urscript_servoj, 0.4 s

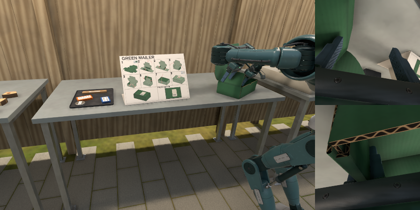R joints 70 38 -85 99 53 -69 51, 537 -131 30, 41 10 -91, -24 97 -1, 9. L joints 88 41 -91 120 61 -90 93, 461 152 131, 42 11 -90, -24 97 0, 82. Torso joints 340. Base. Camera -339 1105 475, 79 -44 -42, -48 -87 1
servoj([1.2151, 0.6589, -1.4768, 1.7261, 0.9330, -1.2082, 0.8941]) # right
rq_move(234) # right
servoj([1.5296, 0.7195, -1.5862, 2.0906, 1.0715, -1.5765, 1.6180]) # left
rq_move(64) # left
set_torso([0.340])
set_base([0.000, 0.000, 0.0000])

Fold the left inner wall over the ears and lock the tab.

servoj([1.1946, 0.6513, -1.4928, 1.7075, 0.9090, -1.1916, 0.9024]) # right
rq_move(255) # right
servoj([1.5048, 0.5699, -1.5881, 1.9834, 1.0489, -1.5875, 1.6516]) # left
rq_move(50) # left
set_torso([0.339])
set_base([0.000, 0.000, -0.0002])
